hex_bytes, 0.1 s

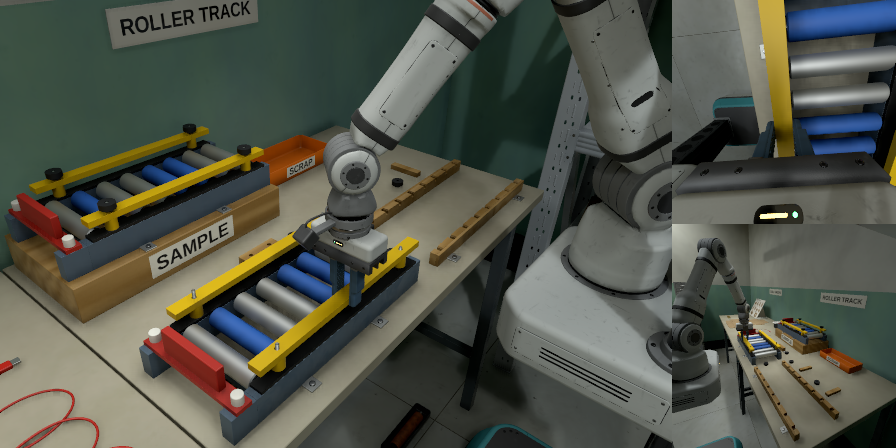R 29 525 646, 1 100 -1, -78 1 63, 23. Base. Camera 622, 1 52 85, 100 -2 0

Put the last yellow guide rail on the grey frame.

804801821800800800DE7800800800
